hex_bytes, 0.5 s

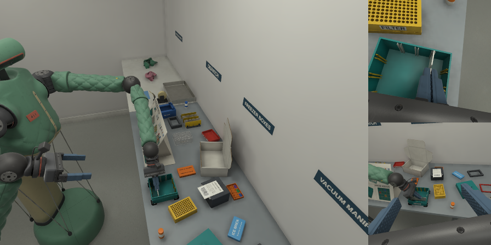R -356 586 544, 80 43 41, 51 -13 -85, 110. L -148 983 756, 16 81 -56, -96 0 -27, 1. Base. Camera 1042, 0 59 81, 100 0 0

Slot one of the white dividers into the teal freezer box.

8008008008008008000007BC7FF861800800800DB2800800800
